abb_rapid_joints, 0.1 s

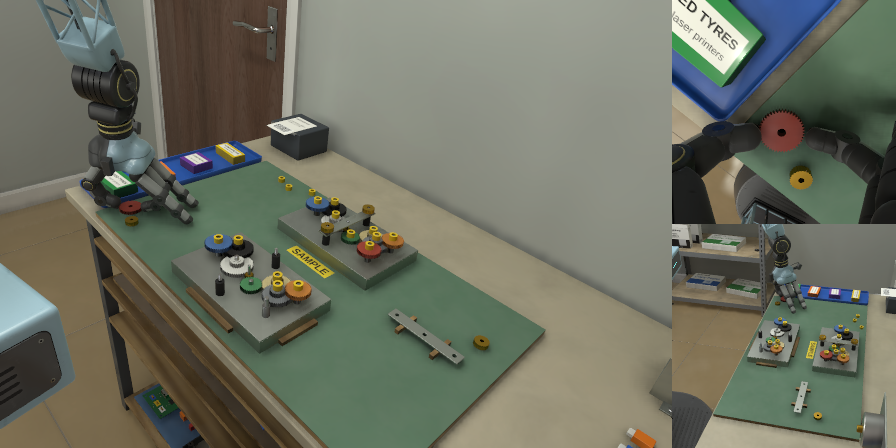R joints -44 52 -8 107 22 15 77, 578 399 19, 9 6 -99, 53 -85 0, 41, tips 0 -34 158, 30 119 162, 0 31 160, -30 125 157. Torso joints 555. Camera 47 -420 596, 72 44 -54, 57 -82 10
MoveAbsJ [-44.4,52.2,-8.3,107.4,22.5,15.5,76.5], vmax, fine, tool0;
g_MoveTo 41.3;
Set_thumb [0.0,-33.8,157.8];
Set_index [30.3,118.7,162.2];
Set_middle [0.0,30.8,160.0];
Set_ring [-30.3,124.6,157.0];
Set_torso [554.7];

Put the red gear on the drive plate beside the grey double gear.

g_MoveTo 32.3;
Set_thumb [0.0,-27.8,157.8];
Set_index [30.3,124.3,156.6];
Set_middle [0.0,25.8,160.0];
Set_ring [-30.3,125.2,157.0];
